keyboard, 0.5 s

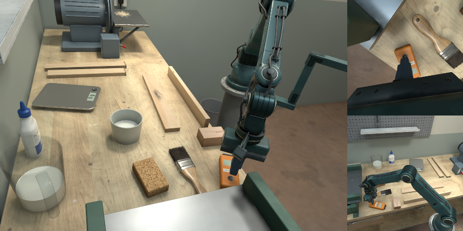R 230 490 461, 0 100 0, -97 0 26, 0. Camera 554, 7 58 81, 99 -12 0

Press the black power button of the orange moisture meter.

> f9
